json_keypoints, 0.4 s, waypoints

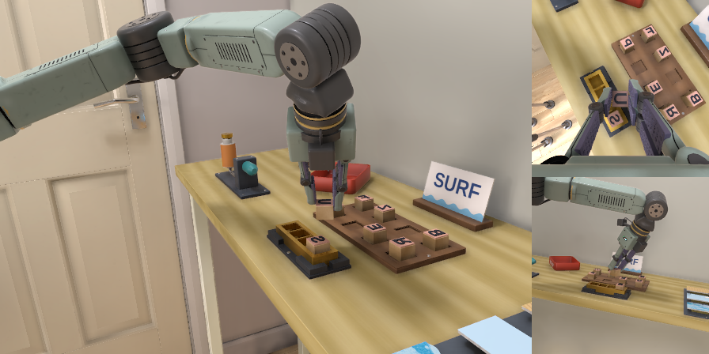R 669 -384 98, 38 37 -85, 70 -71 0, 25. Camera 247 -811 303, 57 77 -28, 79 -61 -7
{"arm": {"points": [623.4, -428.6, 199.9, 653.5, -368.1, 98.2, 684.9, -400.0, 98.4]}}

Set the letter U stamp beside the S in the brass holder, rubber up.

{"arm": {"points": [624.6, -435.7, 191.5, 626.5, -369.6, 89.7, 661.5, -380.8, 89.7]}}
